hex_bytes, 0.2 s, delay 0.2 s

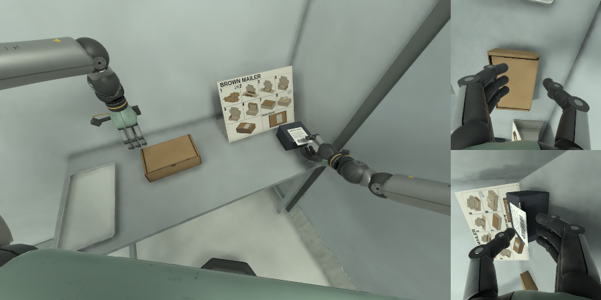R 367 583 500, -24 42 88, 12 91 -40, 36, tips 0 -28 145, 23 25 146, 0 26 147, -23 26 147. L -346 494 458, 0 100 0, -42 0 91, 59, tips 0 39 145, 23 -38 147, 0 -38 146, -23 -37 146. Base. Camera 664, 0 78 62, 100 0 0

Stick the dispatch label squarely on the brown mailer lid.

7FE7FC80A800800800B658008008008008008008008008008008008007FF804803800800800856800800800800800800800800800800800800800800800
